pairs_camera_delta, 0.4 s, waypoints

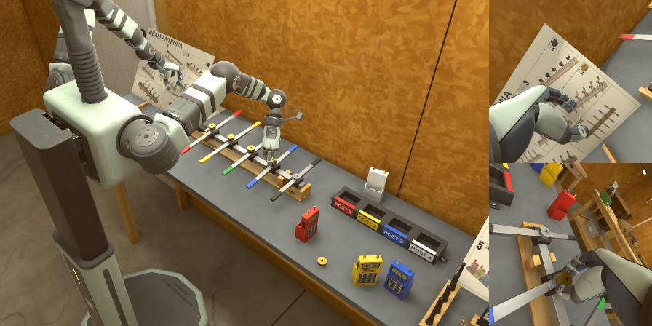R 98 -11 1461, 2 76 65, -21 64 -74, 19, tips 13 23 104, 20 55 105, 5 56 105, -8 36 47. L -280 -309 1706, 1 77 64, -68 48 -56, 37, tips 13 -14 104, 20 -64 106, 5 -64 105, -9 -34 56. Base. Camera 1031, -2 -76 -65

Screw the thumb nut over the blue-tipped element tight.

R: position x=-1 y=+0 z=+1 rotation rx=+0.5 ry=+3.2 rz=+2.8 grip=+3 thumb thumb_x=+0 thumb_y=-2 thumb_z=+0 index index_x=+0 index_y=+2 index_z=+0 middle middle_x=+0 middle_y=+2 middle_z=+0 ring ring_x=+0 ring_y=+0 ring_z=+0 | L: position x=-1 y=+0 z=+0 grip=-1 thumb thumb_x=+0 thumb_y=+0 thumb_z=+0 index index_x=+0 index_y=-1 index_z=+0 middle middle_x=+0 middle_y=+0 middle_z=+0 ring ring_x=+0 ring_y=+0 ring_z=+0 | base forward=+0 left=+0 turn_left=+0.0
